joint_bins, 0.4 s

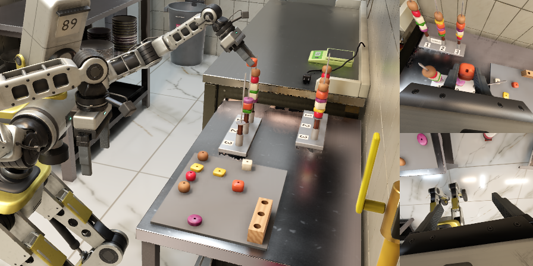R joints 7 129 27 114 -40 99 -144, 277 -293 276, 0 0 -100, 0 -100 0, 110. L joints 99 58 -59 74 -101 81 4, 593 406 297, 72 -12 -68, -16 -99 0, 33. Torso joints 236. Base. Camera 603 -1158 812, -10 88 -46, 99 14 5

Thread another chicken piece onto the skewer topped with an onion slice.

128 128 128 128 128 128 128 255 122 131 128 132 128 122 129 62 128 128 128 128
